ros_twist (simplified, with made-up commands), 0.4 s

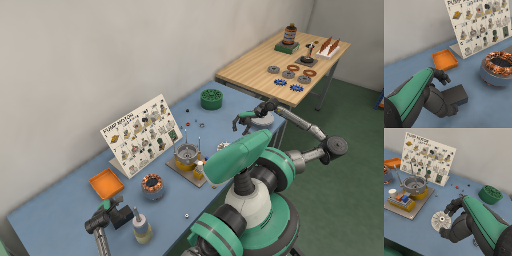R 359 -373 177, 1 38 -93, 100 -1 1, 37, tips 15 21 124, 24 73 126, 6 73 126, -10 40 66, -21 39 59. L 533 309 82, -7 -42 -91, -99 15 1, 60, tips 15 -9 124, 24 -84 125, 6 -84 125, -10 -40 67, -22 -39 60. Base. Camera -96 499 1056, 50 -55 -66, -75 -66 -3

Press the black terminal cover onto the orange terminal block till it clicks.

right_twist: {linear: {x: 0.000, y: 0.000, z: 0.000}, angular: {x: 0.00, y: 0.00, z: 0.00}}
right_gripper: {position: 0.037}
right_thumb: {thumb_x: 0.000, thumb_y: 0.000, thumb_z: 0.000}
right_index: {index_x: 0.000, index_y: 0.000, index_z: 0.000}
right_middle: {middle_x: 0.000, middle_y: 0.000, middle_z: 0.000}
right_ring: {ring_x: 0.000, ring_y: 0.000, ring_z: 0.000}
right_little: {little_x: 0.000, little_y: 0.000, little_z: 0.000}
left_twist: {linear: {x: 0.002, y: 0.006, z: -0.074}, angular: {x: 0.00, y: 0.00, z: 0.00}}
left_gripper: {position: 0.060}
left_thumb: {thumb_x: 0.000, thumb_y: 0.000, thumb_z: 0.000}
left_index: {index_x: 0.000, index_y: 0.000, index_z: 0.000}
left_middle: {middle_x: 0.000, middle_y: 0.000, middle_z: 0.000}
left_ring: {ring_x: 0.000, ring_y: 0.000, ring_z: 0.000}
left_little: {little_x: 0.000, little_y: 0.000, little_z: 0.000}
cmd_vel: {linear: {x: 0.000, y: 0.000}, angular: {z: 0.000}}
